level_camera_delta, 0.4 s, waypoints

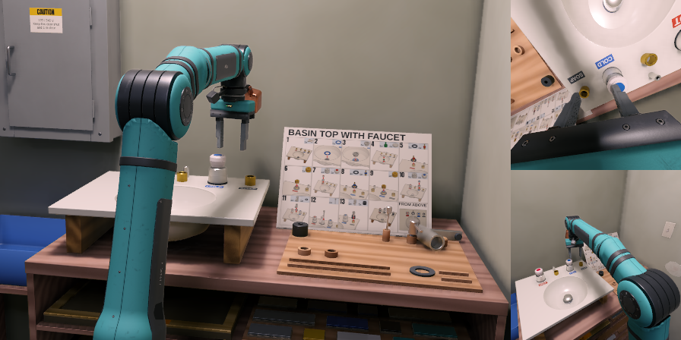R -56 274 1585, -1 100 0, -92 -1 38, 57. Base. Camera 1328, 1 21 98, 100 -3 0

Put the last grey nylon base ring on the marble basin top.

R628536408500474499515 B500500500
